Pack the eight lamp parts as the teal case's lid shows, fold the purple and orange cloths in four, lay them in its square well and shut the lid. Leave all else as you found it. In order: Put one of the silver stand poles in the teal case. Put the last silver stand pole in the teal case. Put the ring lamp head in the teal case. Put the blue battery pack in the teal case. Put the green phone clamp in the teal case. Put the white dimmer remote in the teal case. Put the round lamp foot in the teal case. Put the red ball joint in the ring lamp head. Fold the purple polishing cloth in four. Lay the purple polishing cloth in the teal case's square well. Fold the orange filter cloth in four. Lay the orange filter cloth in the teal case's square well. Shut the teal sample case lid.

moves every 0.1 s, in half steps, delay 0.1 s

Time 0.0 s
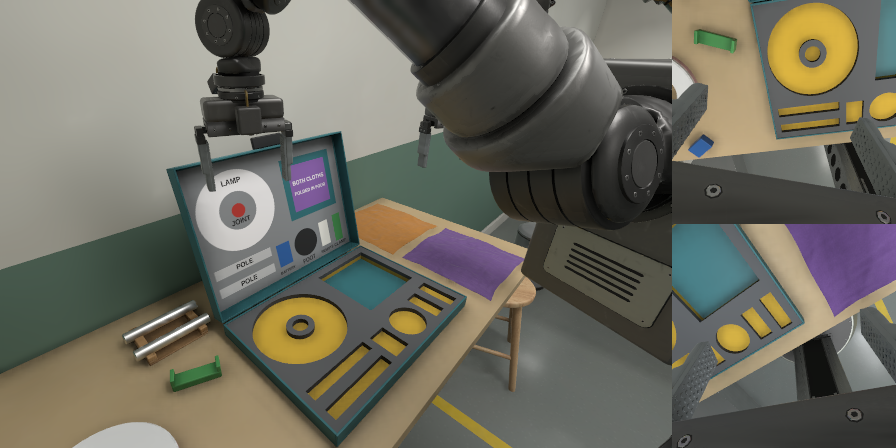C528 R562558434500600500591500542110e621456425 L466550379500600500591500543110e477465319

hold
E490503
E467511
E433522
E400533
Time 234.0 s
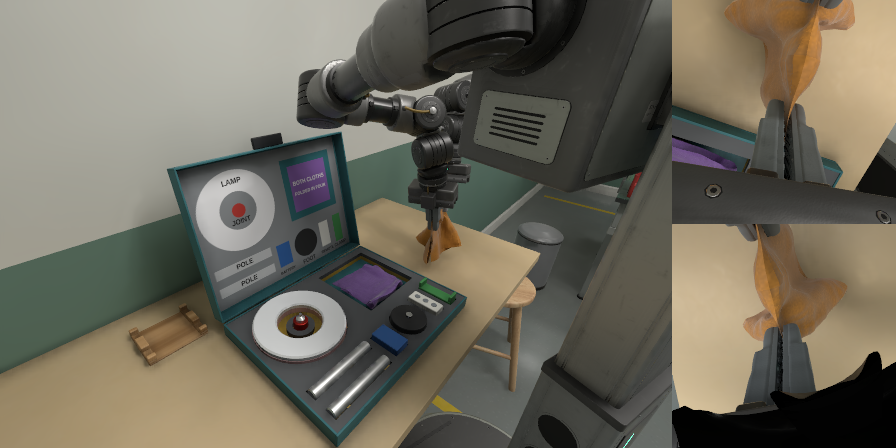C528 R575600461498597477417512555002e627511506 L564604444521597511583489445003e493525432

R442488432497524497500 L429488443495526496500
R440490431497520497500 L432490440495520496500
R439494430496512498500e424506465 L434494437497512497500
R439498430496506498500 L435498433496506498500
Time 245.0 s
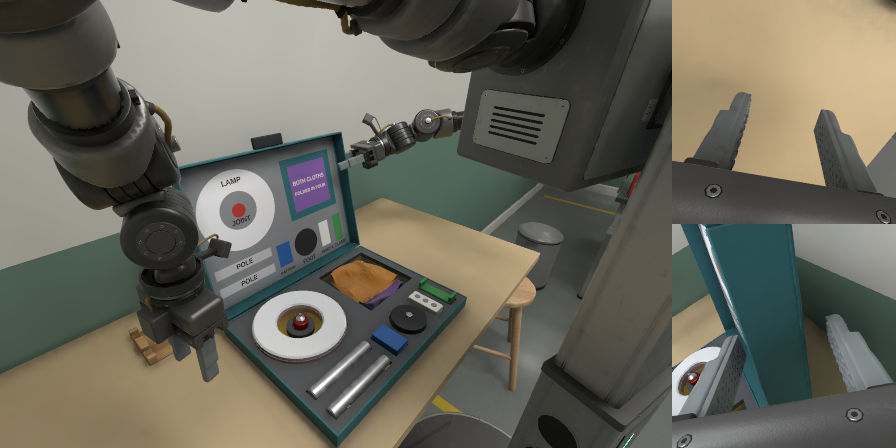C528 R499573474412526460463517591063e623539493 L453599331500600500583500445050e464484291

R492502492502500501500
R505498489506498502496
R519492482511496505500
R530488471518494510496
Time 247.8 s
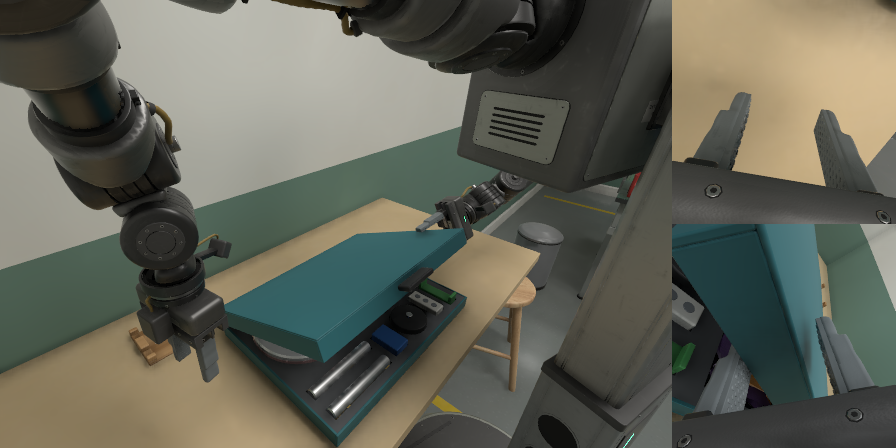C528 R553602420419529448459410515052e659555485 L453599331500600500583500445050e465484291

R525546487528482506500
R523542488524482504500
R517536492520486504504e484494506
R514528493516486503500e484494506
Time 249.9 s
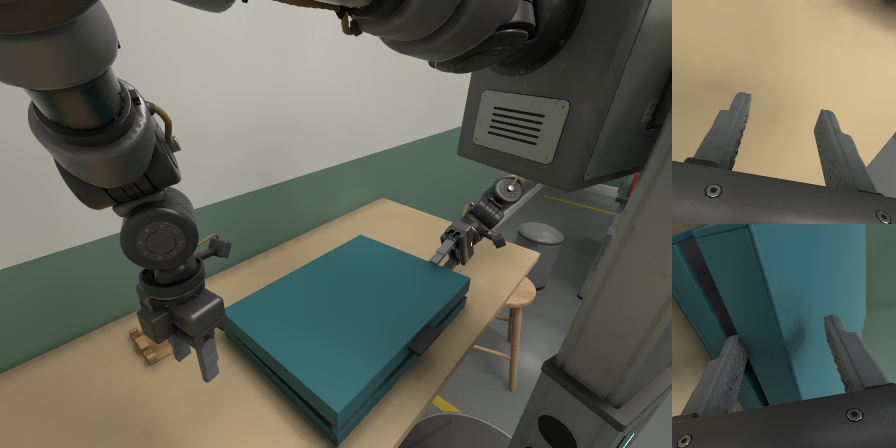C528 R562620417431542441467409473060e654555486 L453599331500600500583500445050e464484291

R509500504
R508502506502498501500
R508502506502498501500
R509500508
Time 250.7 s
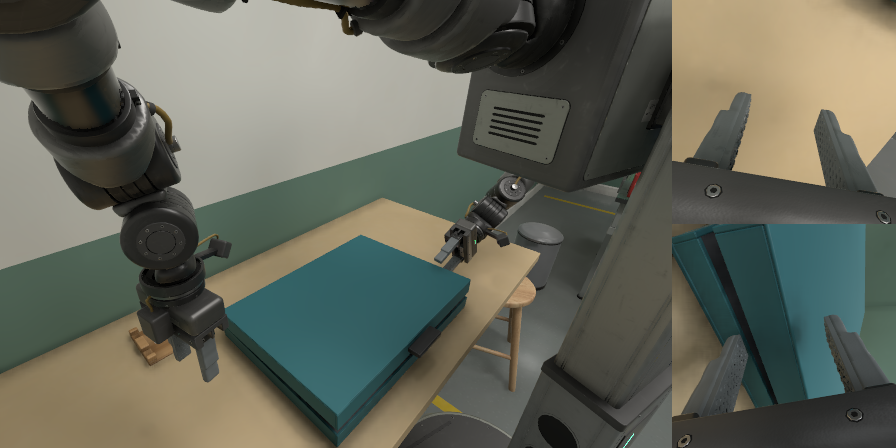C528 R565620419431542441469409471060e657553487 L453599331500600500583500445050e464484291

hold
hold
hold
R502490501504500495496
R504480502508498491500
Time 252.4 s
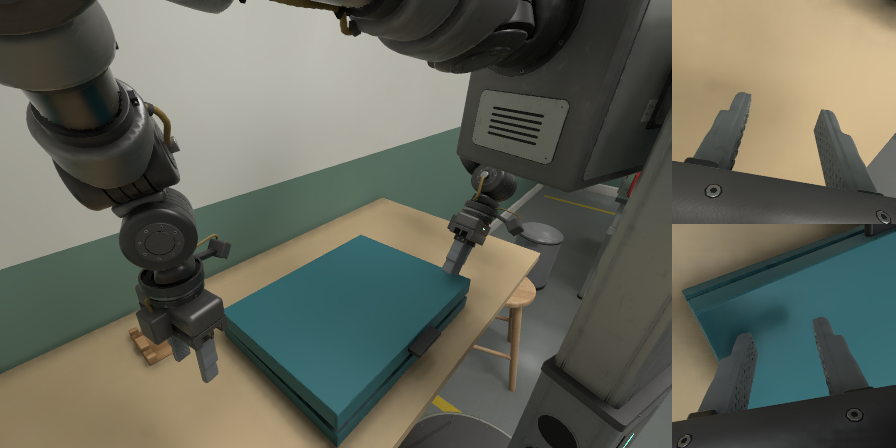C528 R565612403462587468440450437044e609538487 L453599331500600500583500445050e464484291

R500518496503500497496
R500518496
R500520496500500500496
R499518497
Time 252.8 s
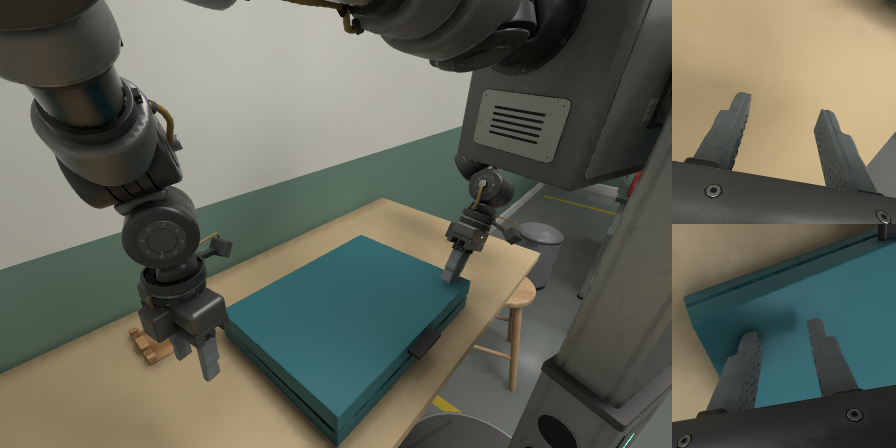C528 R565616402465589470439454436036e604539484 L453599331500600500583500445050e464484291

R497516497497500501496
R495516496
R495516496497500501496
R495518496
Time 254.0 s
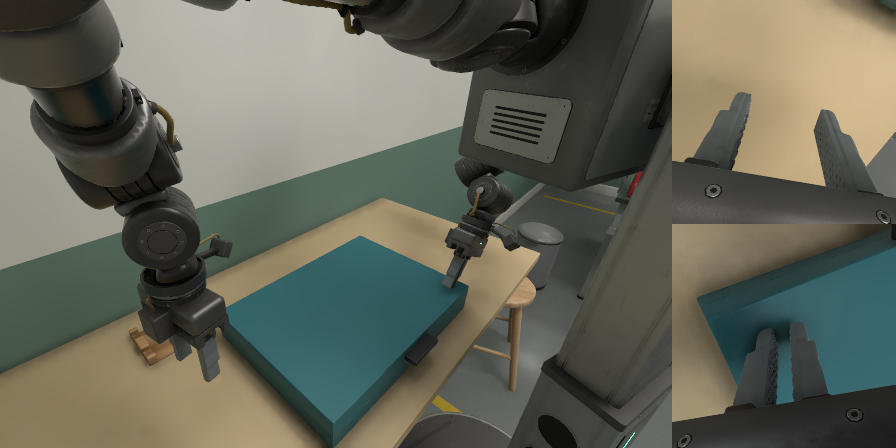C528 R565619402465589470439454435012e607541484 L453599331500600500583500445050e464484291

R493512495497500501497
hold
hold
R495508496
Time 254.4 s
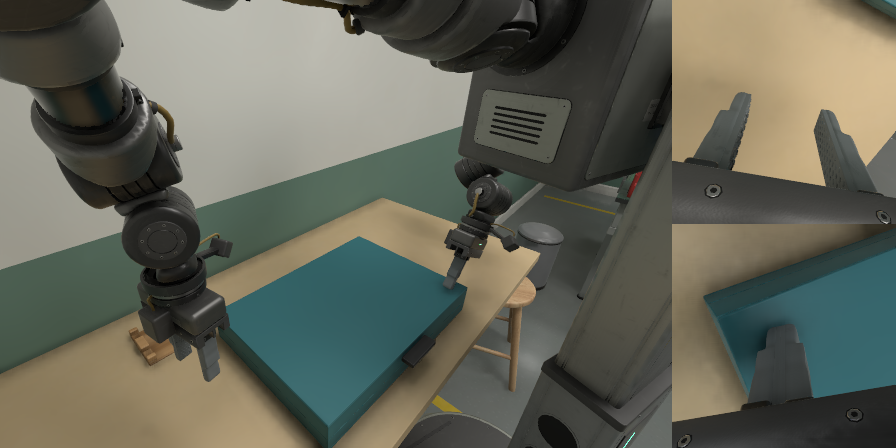C528 R565620402465589470439454436000e607542484 L453599331500600500583500445050e464484291

hold
hold
R497500497
R498490499
R501478503
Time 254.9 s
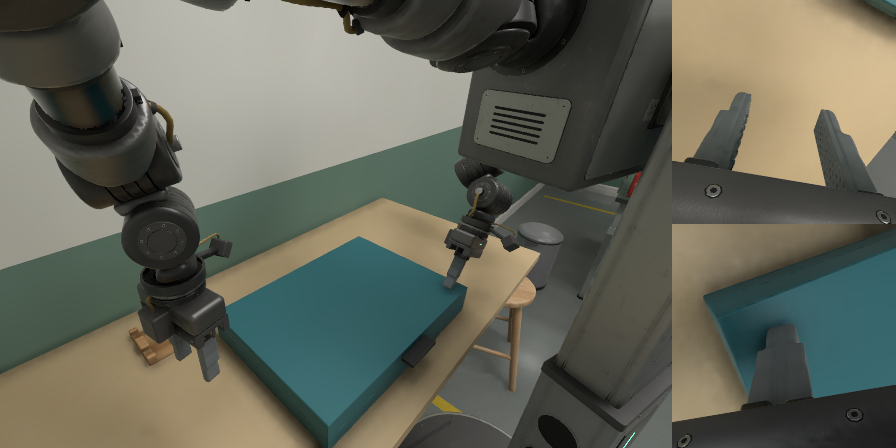C528 R565619402465589470439454436000e607542484 L453599331500600500583500445050e464484291

R505466509500500500520
R510458517
R511456520
R509470515
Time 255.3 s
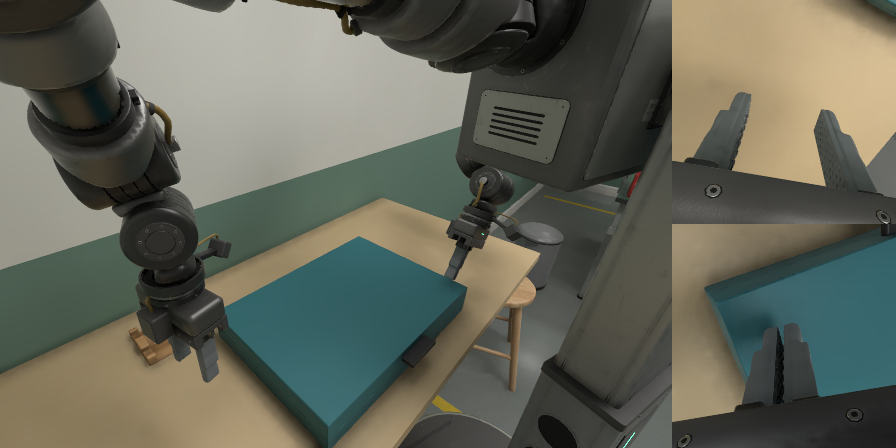C528 R566613404465589470439454436010e606538486 L453599331500600500583500445050e464484291

hold
hold
R500500500
hold
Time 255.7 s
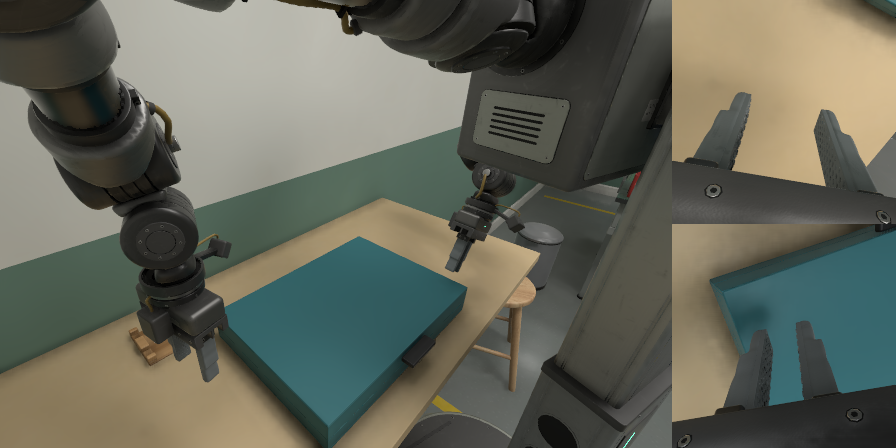C528 R567610405465589470439454436020e606534488 L453599331500600500583500445050e464484291

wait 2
R508490512500500500514e507486514 L500500500500500500504
R516478529500500500540e519472528 L498498499500500500515
R531460555500500500540e540450550 L497494497
R543450573500500500540e563438562 L497490497500500500519
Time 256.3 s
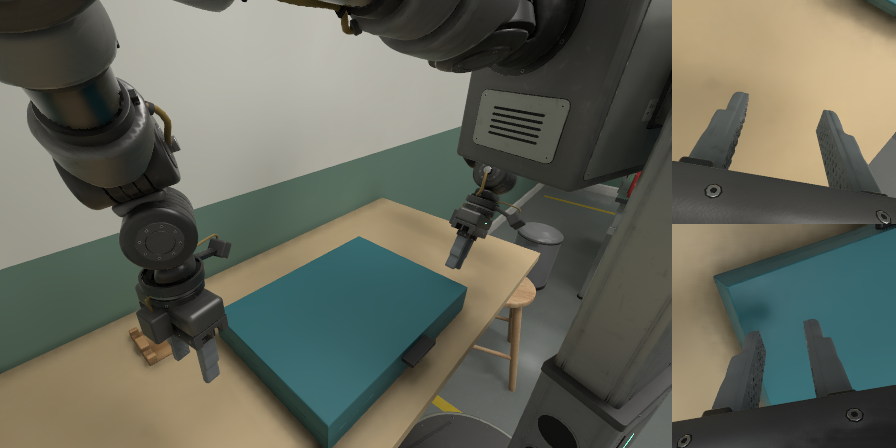C528 R568608407465589470439454436038e607532490 L453599331500600500583500445061e464484291

R550448591499500502528e594430571 L496488494
R552458596500500500526e612440563 L496486494500500500516
R552470603500500500500e630446556 L494486493
R551476605500500500512e636448543 L494486493499500502513
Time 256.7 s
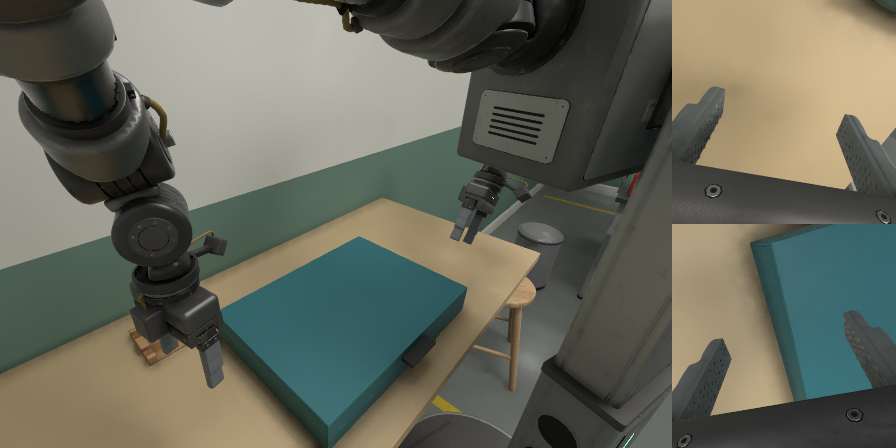C528 R576600423464588470439453436093e623520502 L452597330500600500583500445094e466483290

R550480606e638446533 L494488493
R548482601500500500505e627450519 L494490493500500500503
R539486582e598458510 L495492496
R529490558
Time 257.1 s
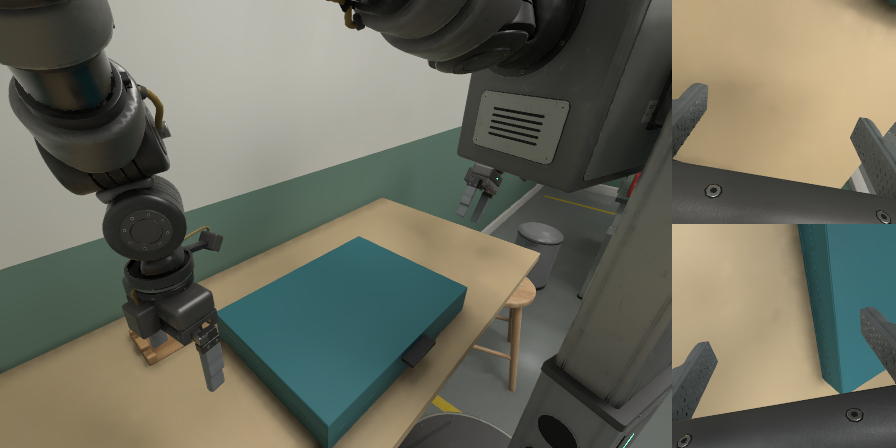C528 R587595444464588470439453436110e653508509 L451595329500600500583500445110e467481288

R515494530 L498498499
hold
hold
hold
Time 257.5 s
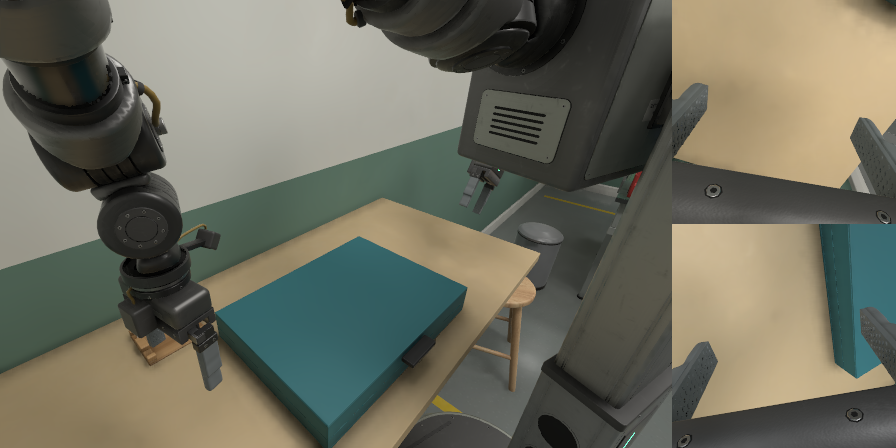C528 R590594450464588470439453436110e657506509 L451594329500600500583500445110e467481288

hold
hold
hold
hold
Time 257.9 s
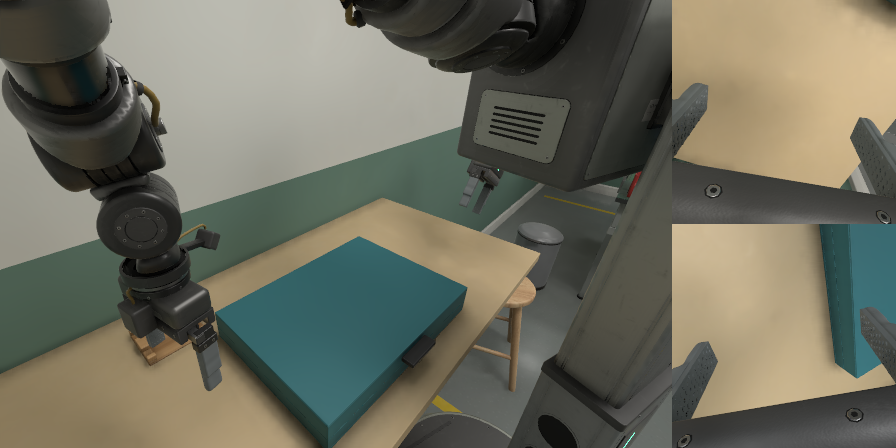C528 R590594450464588470439453436110e657506509 L451594329500600500583500445110e467481288

hold
hold
hold
hold
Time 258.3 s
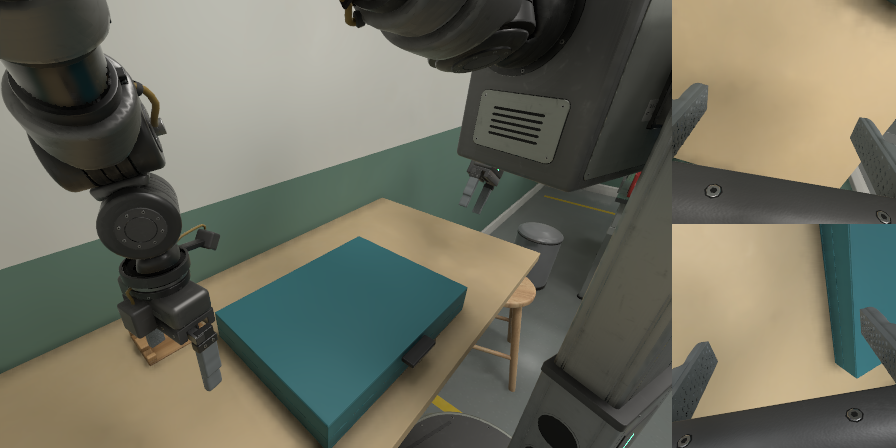C528 R590594450464588470439454436110e657506509 L451594329500600500583500445110e467481288

hold
hold
hold
hold
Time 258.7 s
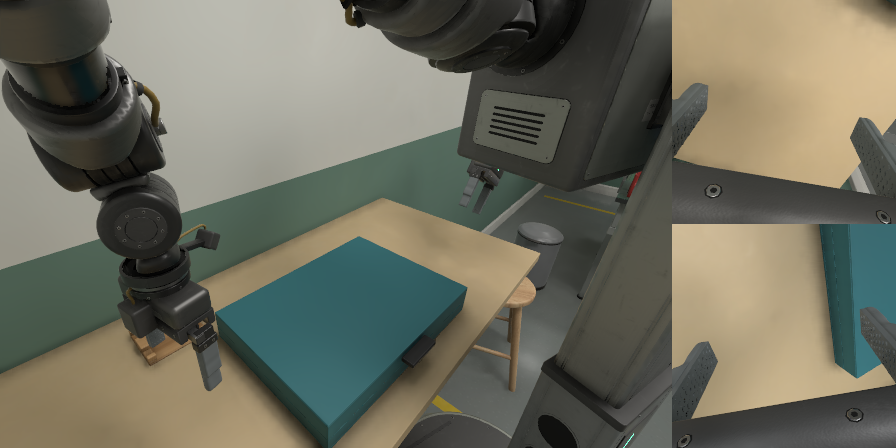C528 R590594450464588470439453436110e657506509 L451594329500600500583500445110e467481288

done
